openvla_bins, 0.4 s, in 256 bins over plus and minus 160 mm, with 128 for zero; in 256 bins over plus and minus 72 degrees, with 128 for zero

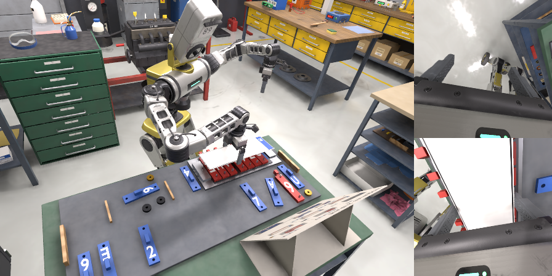R 112 67 1153, -9 75 66, 46 62 -64, 109. L 326 -295 1463, -7 77 63, -32 58 -75, 110. Base. Camera 860, 7 -77 -63

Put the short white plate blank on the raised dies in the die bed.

127 137 135 128 128 128 235 128 128 128 128 128 128 255 128 128 128
